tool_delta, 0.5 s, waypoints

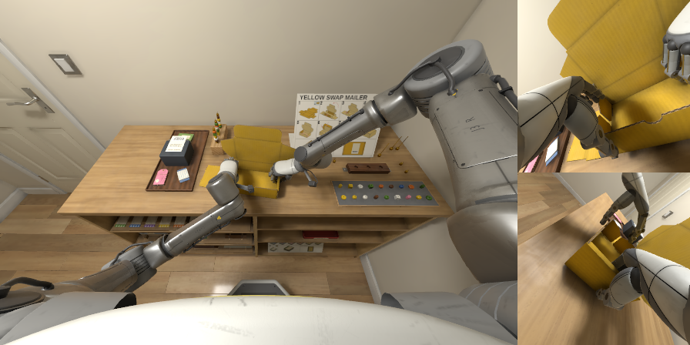R 93 647 457, -4 98 21, -99 -7 13, 3, tips 18 43 132, 25 62 134, 7 62 134, -12 62 131. L -103 603 443, -2 96 28, 5 28 -96, 99, tips 9 6 133, 25 -109 135, 7 -109 136, -12 -109 131. Base. Head 0 52. Camera 666, 0 79 61, 100 0 0

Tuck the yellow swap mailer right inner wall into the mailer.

R500500499500500500497t498531484i496481491m499489495r500495498 L500504503497500500494t500500500i500501500m500511501r500500500 B500500500
